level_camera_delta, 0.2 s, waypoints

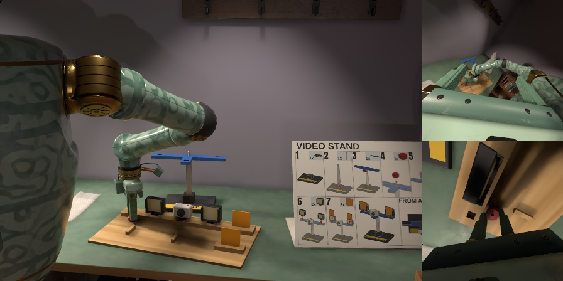R -235 594 1291, 1 100 2, 36 1 -93, 26. L -607 139 1208, 97 10 20, 22 -39 -90, 110. Camera 626, 0 27 96, 100 -1 0

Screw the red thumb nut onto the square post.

R501508498498500500474 L501500501500500500500
